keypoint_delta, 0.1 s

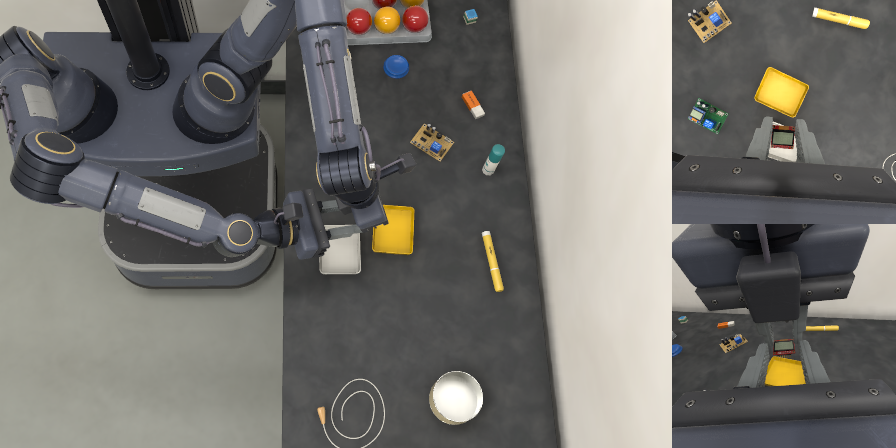R 73 1241 481, 93 26 27, 28 1 -96, 36. L 108 1241 491, 29 95 9, 27 0 -96, 27. Camera 2182, 3 94 35, 100 -3 0

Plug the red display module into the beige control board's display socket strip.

R508502503501500500500500500 L500500500496500515504500486
